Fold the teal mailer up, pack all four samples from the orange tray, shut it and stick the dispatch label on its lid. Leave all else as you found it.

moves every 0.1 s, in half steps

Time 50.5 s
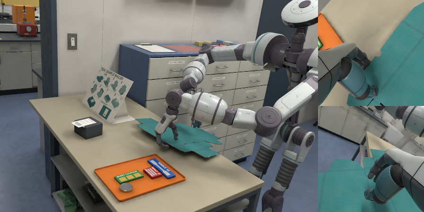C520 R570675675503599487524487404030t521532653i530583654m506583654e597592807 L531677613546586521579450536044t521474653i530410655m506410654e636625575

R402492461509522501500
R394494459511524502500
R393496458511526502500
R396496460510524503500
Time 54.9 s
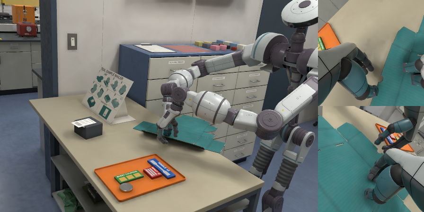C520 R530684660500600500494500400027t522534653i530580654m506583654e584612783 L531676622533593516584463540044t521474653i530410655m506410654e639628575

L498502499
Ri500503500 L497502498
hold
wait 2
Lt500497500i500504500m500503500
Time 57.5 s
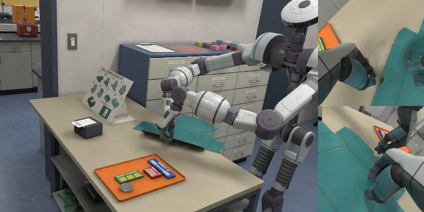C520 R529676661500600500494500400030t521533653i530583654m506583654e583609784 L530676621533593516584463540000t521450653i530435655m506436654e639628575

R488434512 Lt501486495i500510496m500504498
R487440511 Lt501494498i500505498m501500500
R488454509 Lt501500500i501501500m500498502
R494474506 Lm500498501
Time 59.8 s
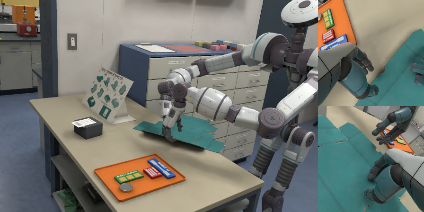C520 R527684663500600499498499400030t521533653i530583655m506583654e584611784 L538670622537585538559448561043t521474654i530410654m506410655e639624571

R500520500 L503500499502494497500
R500512500
Ri500501500
hold
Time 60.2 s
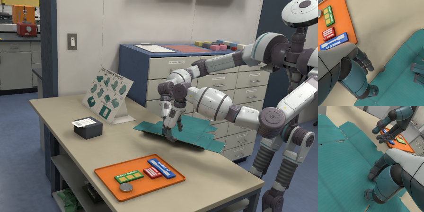C520 R527684663500600499498499400030t522532653i529583655m506583654e584612783 L538670622537585538558447561044t521474654i530410655m506410655e639624570

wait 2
Rt499501500
Ri501501500 L497498501
L496498500
hold
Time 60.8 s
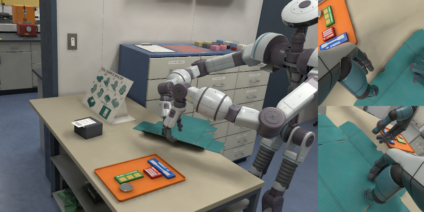C520 R527684663500600499498499400030t522533653i530583655m506583654e584612783 L538670622537585538558447561044t521474654i530410655m506410655e639624571

hold
hold
L499516502503500499500e500492493
L500532504504500498500e499488490
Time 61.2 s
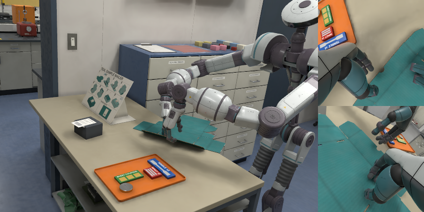C520 R527684663500600500498500400030t522533653i530583655m506583654e584612783 L538672623537584539558446561044t521474654i530410655m506410655e638623570

L503532511504500498500e499496497
L507520520502500497500
Ri499500500 L511506529
L513498533
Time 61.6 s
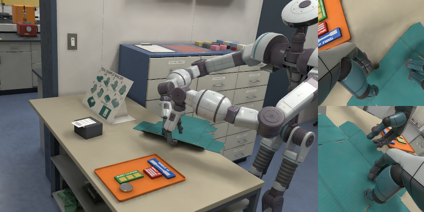C520 R527684663500600500498500400030t521533653i530583654m506583654e584612783 L540675628539583540557444560044t521474654i530409655m506410655e638623571

L509500528
L504506521
L495514509
L489520496i500502500
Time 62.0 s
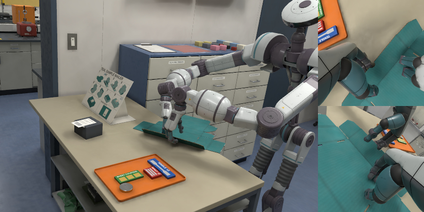C520 R527684663500600500498500400030t521533653i529583654m506583654e584612783 L541677631539583540557444560044t521474654i530409655m506410655e638625573

L491514492
L495506497
hold
Ri501500500
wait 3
L497502501
hold
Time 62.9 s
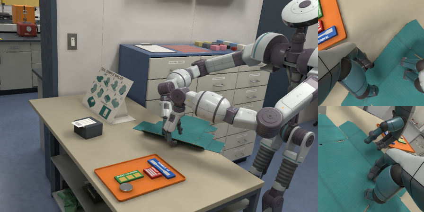C520 R527684663500600500498500400030t521533653i530583654m506583654e584612783 L540678630539583540557444560044t521474654i530410655m506410655e638625573

Ri500500501 Li500499500
hold
Ri499500501
Rt499500500 Lt501497500i500502500m500501500
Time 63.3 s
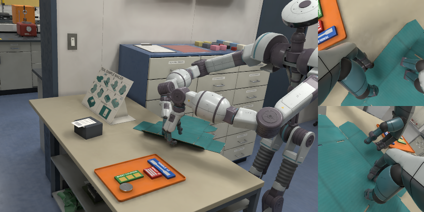C520 R527684663500600499498499400030t521532653i530582655m506583654e584612783 L540678630539583540557444560044t521474654i530409655m506410655e638625573

Lt501493500i500505500m500505500
Ri500501500 Li500506500m500505500
Rt500501500 Lt500494500i500500499m500505500
Lt500495500i500498500m500505500
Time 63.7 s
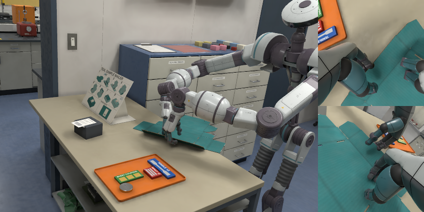C520 R527684663500600499498499400030t521532653i530582655m506583654e584612783 L540678630539583540557444560032t522467654i530412654m506416655e638625573

Ri500502500 Lt500495500i500498500m500505500
Lt500495499m500505499
Lt500494500m500500499
hold
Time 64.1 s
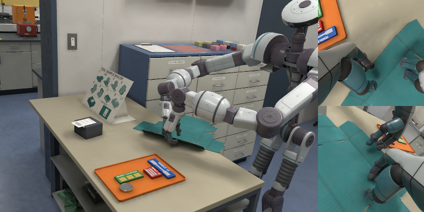C520 R527684663500600499498499400030t521533653i530583655m506583654e584612783 L540678630539583540557444560025t522460654i530411655m506418654e638625573

Lt500496500m500499500
Lt499495500
Lt499495500m500500501
Lt500495500
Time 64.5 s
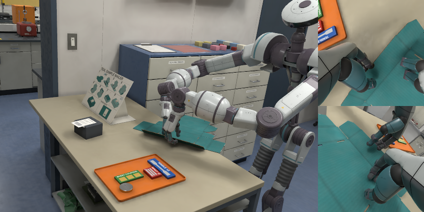C520 R527684663500600499498499400030t521533653i530583655m506583654e584612783 L540678630539583540557444560020t521455654i530411655m506417655e638625573

Lt500495500
Lt500495500
Lt500498499i500502500m500503499
Lt501488495i500511498m500508498
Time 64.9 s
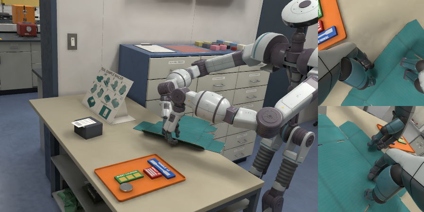C520 R527684663500600499498499400030t521533653i530583655m506583654e584612783 L540678630539583540557444560014t522449653i530412655m506418655e638625573

Ri500502500 Lt503476489i500519495m500512496
Lt504467483i500525492m501514494
Lt503476488i499518494m501509496
Ri500501500 Lt503479490i499516495
Lt503477488i499518494m500509497
Li500519494m500509496
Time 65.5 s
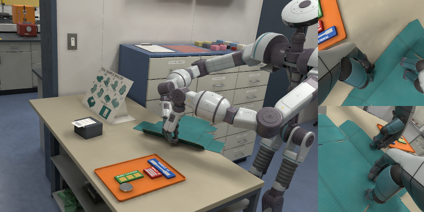C520 R527684663500600500498500400030t521533653i530584654m506583654e584612783 L540678630539583540557444560000t523439649i530420653m506425653e638625573

Lt503476487m500510496
hold
Rt500498500i500502500m500502500
R500502500t500494500i500506500m500505500
R500490500t500489500i500511500m500508500
R500478500t500484500i500514500m500510500
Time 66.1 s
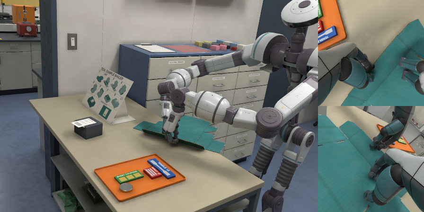C520 R527683663500600500498500400045t521526653i530592654m506589654e584612783 L539678630539583540557444560000t523439649i530420653m505425653e638625573

R500472500t500488500m500511500
R500482500t500490500i500508500m500511500 L494502490500504500500
R500494500t500492500i500508500m500511500 L485504475500506500500
Rt500490500i500510500m500511500 L476502465500508500500
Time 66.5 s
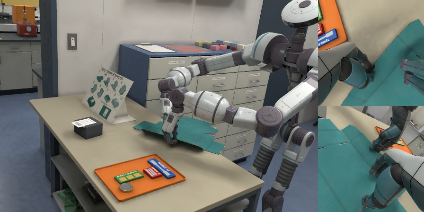C520 R527680663500600499498499400071t521512653i530604654m506603654e584610784 L537678627540583539559444558000t523439649i530420653m505425654e637624573

Rt500490500i500510500m500511500 L475502464500510500500
Rt500492500i500508500m500508500 L475502467500510500500
Ri500504500 L479502469500508500500
L487500479499506502500
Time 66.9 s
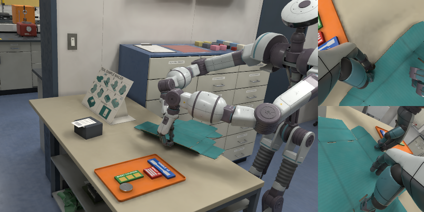C520 R527680663500600499498499400089t521503653i530613654m506613655e584610784 L533678620543582536562443554000t522439649i530421653m505424654e635620573

hold
hold
hold
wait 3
L501502498
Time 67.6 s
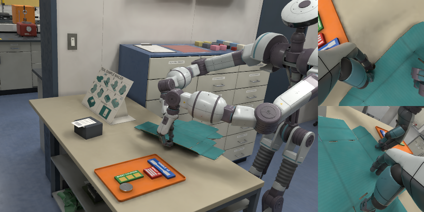C520 R527680663500600499498499400090t521503653i530613654m506613655e584610784 L533678619543583536563444553000t522439649i530421653m505424654e635620573

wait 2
L500500500
R502500501
R507486500 L506500490500502500500
R515470497 L513500478500504500500e512498475
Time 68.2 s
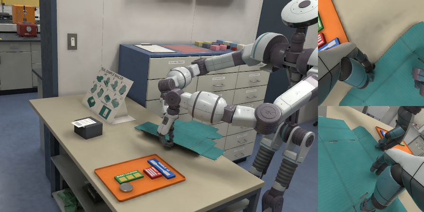C520 R528679663500600499498499400090t521503653i530613654m506613655e584610784 L533678619543583535564444553000t522439649i530421653m505424654e635620572

R524466491 L520500465502506501500e520498465
R531476483500498500500 L524502459502508501500e524502463
R537484468500494500500 L526502452500510500500
R545492450501488498500 L529504447500510500500
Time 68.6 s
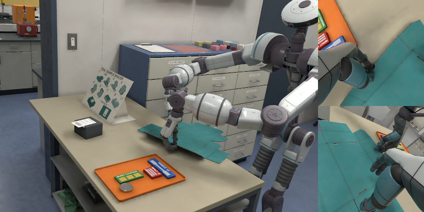C520 R534673659500600499500499400090t521503653i530613654m506613655e584608785 L538678610545583533567444549000t522439649i530421653m505424654e640620565

R554494432500480500500 L530500445500512500500
R561494420498474499500 L532500445500512500500
R564494415499472497500e474530438 L532500445501512498500
R564494415501470498500 L531502446501514498500
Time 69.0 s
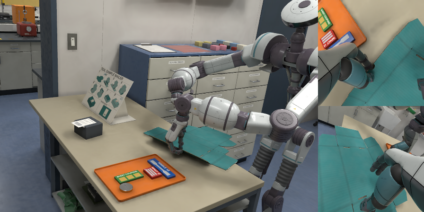C520 R547672644500600499518499402090t521503653i530613654m506613655e579615774 L545678598548583529571444543000t523439649i530421653m505425654e647621556

R564496415500468500500 L531502447500514500500
R563498416500468500500 L531502446500512500500
R565498417498468499500 L532502445500512500500e534492462
R566496418498468499500 L531500446500512500500e533490464
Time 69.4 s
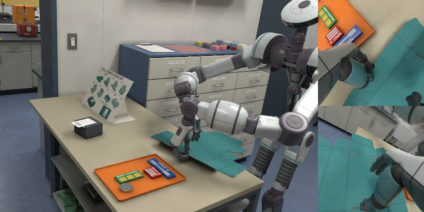C520 R561671626500600499541499409090t521503653i530613654m506613654e575622757 L552679587550583524575444536000t523439649i530420653m505425654e655620548

R562498425500470500500 L528500452500512500500t502476488i500520493m501510495e530492469
R555498435501474498500 L524504459501510498500
R545500447501480498500 L520502465501508498500
R535498460500484500500 L516500472500506500500
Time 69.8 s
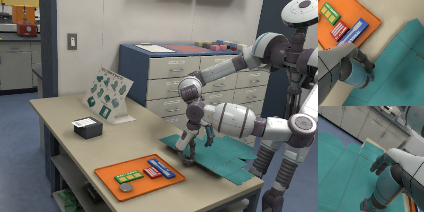C520 R573670611501600499558499418090t521503653i530613654m506613654e572626741 L558679577552583521577444531000t523439650i530420654m506425654e661619542

R522500478500490500500 L509500484
R510498492498496499500 L503500495500502500500
hold
L499500502
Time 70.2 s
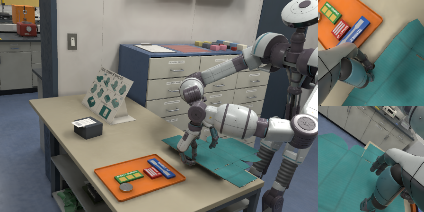C520 R577670608501600499562498421090t521503653i530613654m506613654e572627738 L559679575553583520577444529000t523439650i530420654m506425654e662619541

hold
hold
L501500498
hold
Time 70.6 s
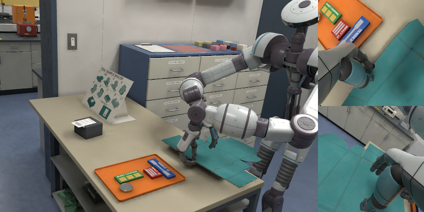C520 R576670608501600499562498421090t521503653i530613654m506613654e572627738 L559679575553583520577444529000t523439650i530420654m506425654e662619541

hold
L500500500
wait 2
R514504485 L512500484500504500500
R528508468 L524500468500508500500
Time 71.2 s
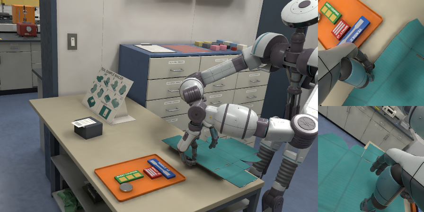C520 R577670608501600499561498421090t521503653i530613654m506613654e572627737 L560679574553583519578444528000t523439650i530420654m506425654e663618541

R540514456 L531502458502508501500
R542520453 L532500456502508501500
R535530465e506514471 L529500462500508500500
R521538480 L524500468500506500500
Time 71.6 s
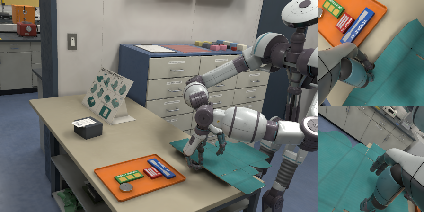C520 R586675599501600499562499421090t521503653i530613654m506613654e573631729 L567679565554583516579444524000t523439650i530420654m506425654e670618535

R509540493 L515500483500504500500
R504540498
R500532500
R499526502
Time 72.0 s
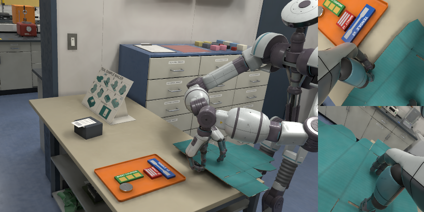C520 R587683598501600499562498421090t521503653i530613654m506613654e575634728 L569679563554583515580444522000t523439650i530420654m506425654e672618534

R500522500
R500520500
R499522502
hold
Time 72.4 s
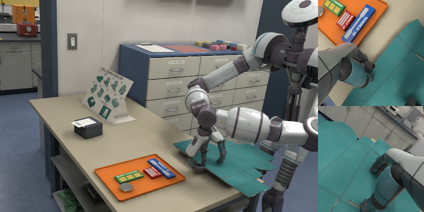C520 R587685597500600499561499421091t521502653i530613654m506612654e576634728 L569679563554583515580444523000t523438650i530420654m506425654e672618534

Rm500502501
Lt501477488m501511495
Rt500502500m499502501
Rm499503501
Rt500503501 Lt500486493i499513496m500507497
Rm499503502 Lt500498499i500502500m500501500
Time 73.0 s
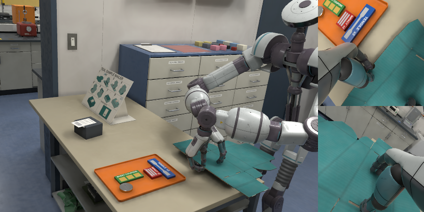C520 R587685597500600499562499421091t521502653i530613654m506612654e576634728 L569679563554583515580444523000t523439650i530420654m506424654e672618534

Lt500501500i500499500m500499500
Rm499503502
Rt500503500 L498500499t500501500
Rm499504501 Lt500501500i500500499m500500499
Lt500504500i500497500m500496500
Lt499517502i500491500m500491500
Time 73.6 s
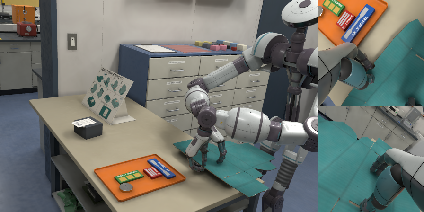C520 R587684597500600498562499421090t521502653i530613654m506613654e576634728 L569679563554583515580444522004t523443650i530416654m506420654e672618534

Rm499504501 Lt499528502i500486500m500488500
Lt499527502i500487500m500488500
Rt500503500m499504501 Lt499518502
Rt500504500 Li500497501m500497501
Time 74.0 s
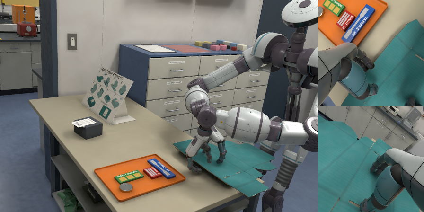C520 R587684598500600498562498421090t521502653i530613654m506613654e576634728 L569679563554583515580444522047t521472653i530402654m506407654e672618534

Rt500504501m499505501 Lt500504501i500500501m500501501
Li500502500m500502500
Li500503500m500503500
L499500497i500503500
L500498496500502500500i500503500
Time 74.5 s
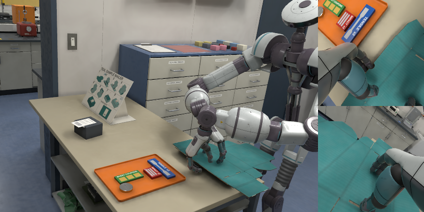C520 R587684598500600499562499421090t521503654i530613654m506613654e575634728 L569679563554583515580444522047t521474653i530404655m506410655e672618534

L505496491i500503500
L511494490501502503500i500503500
L514494487500502504500i500503500
L514494487500504504500
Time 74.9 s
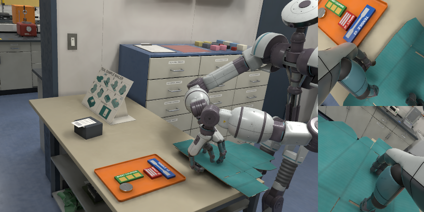C520 R587684598500600499562499421090t521503654i530613654m506613654e575634728 L571677561552584514581446521045t521474653i530407655m506410655e676617532

Rt500503500 L516496489499504506500i500503500e528494479
L525494494496502514500
Rm499505502 L538488502494500526500i499504500
L548480512493500535500
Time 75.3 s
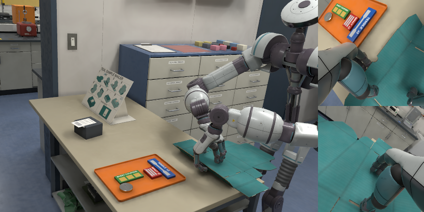C520 R586684598500600499562499421090t522503653i530613654m506614654e575635728 L576675560542590510587456521045t521474653i530407655m506410655e686617527

L554480522491500539500
L556486531491500539500i500506499
Rt499502500 L554494534494500534500
L550504534497500526500i500508499
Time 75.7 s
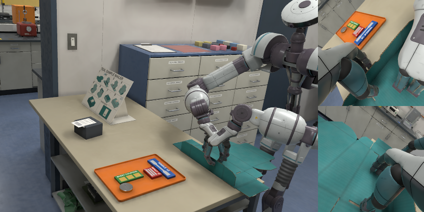C520 R587684598501600498562498421090t522503653i530613654m506613655e575635728 L587672566516599503596484524046t521474653i529406655m506410655e708620522

Rm498505500 L546516532497500521500i501509499
L539524528497500517500e558508499
L534528522499500513500i501509498
Rm498504501 L525524517498502511500
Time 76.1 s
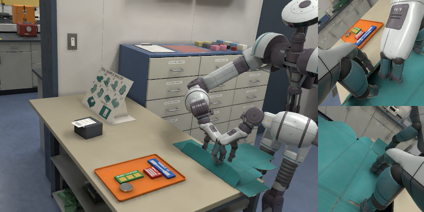C520 R587684598500600498562498421090t521503653i530613654m506614654e576634728 L595675572502600500597498524044t521474653i530409655m506410655e721622522

hold
L506514506
Li500511499
hold
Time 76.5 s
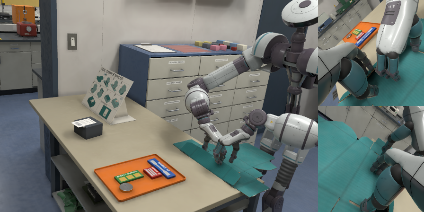C520 R587684598501600498562498421091t521502653i530613654m505614654e576634728 L596676573498600500597502524046t521474653i529406655m506410655e724622522

Rt500503501m499503501 L501510503t500501500m500498500
L491502495503500490500t500505500i501507499m500495500
L476490486505500484500i502506499m500495500
L458482473504500477500t500504500i501504499m500496500
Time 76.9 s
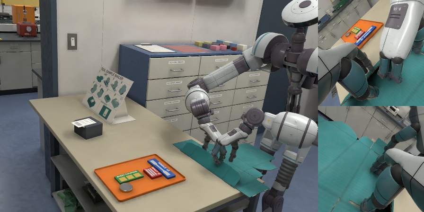C520 R587684597500600499562499421090t521503654i530613654m505614654e576634728 L594675571505600502597495525050t521478653i530410654m506405655e720622522

L443480462506500474500i501501499
R499522502m500503501 L438488459507500472500i500499500
L440498460506500474500i500497500
L446494469504500477500i500496500e422482507
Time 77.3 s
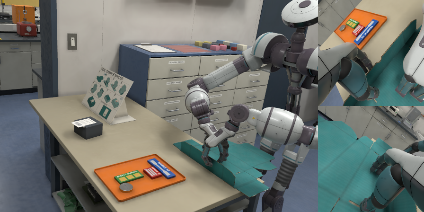C520 R587684597500600499562499421090t521503654i530613654m506614654e575634728 L582672563524597507594475524052t521479653i531409654m506404655e703619523

L454482480505500480500i499495501
Rt500503500 L456466488503500483500
L455456490503500488500
Rm499502501 L468458484501496494500
